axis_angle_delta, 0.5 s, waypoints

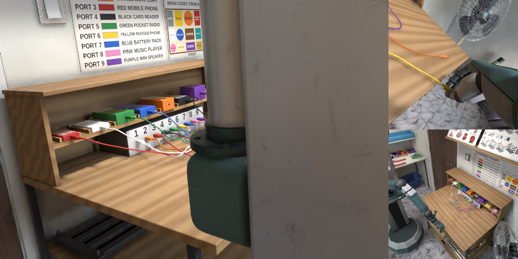R 688 287 811, 0 11 -99, 96 26 3, 5, tips 14 34 124, 24 55 126, 6 54 125. Base. Camera -325 8 1117, 75 61 -25, 61 -79 -8

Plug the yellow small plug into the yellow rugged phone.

position: -16.9 7.2 4.2; rotation: 0.00 0.00 1.00 13.2; gripper: 0.0; thumb: 0.1 1.4 -0.4; index: -0.1 -0.6 -0.2; middle: -0.1 -0.7 -0.3
base: 0.0 0.0 0.0
